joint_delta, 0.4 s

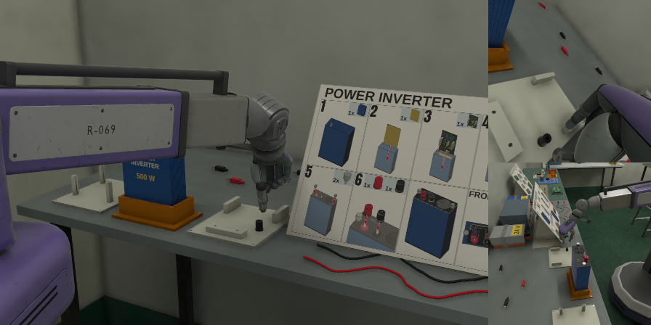R joints 27 80 133 24 -50 -42, 697 -256 65, 0 0 -100, 100 6 0, 14, tips 15 25 122, 15 71 123, 7 36 87, -9 31 78, -18 32 70. Torso joints 628. Base. Camera -546 -453 535, 94 18 -29, 18 -98 -2

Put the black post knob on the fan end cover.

R501498501503500493499t500500501i500501500m500500500r500500500l500500501
